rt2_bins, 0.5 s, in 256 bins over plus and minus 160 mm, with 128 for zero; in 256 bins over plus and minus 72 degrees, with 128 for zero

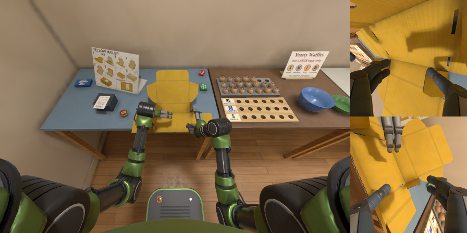R 516 -94 956, 83 30 -47, 54 -29 79, 76, tips 0 -47 146, 12 46 147, -12 46 146. L 586 65 893, 36 -57 -74, 38 82 -44, 76, tips 0 47 146, 12 -46 147, -12 -46 147. Base. Camera 104 0 1574, 57 0 -82, 0 -100 0

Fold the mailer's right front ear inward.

0 123 93 74 98 135 180 100 128 128 128 128 128 128 128 128 128 146 119 87 160 129 170 102 128 128 128 128 128 128 128 128 128 128 128 128
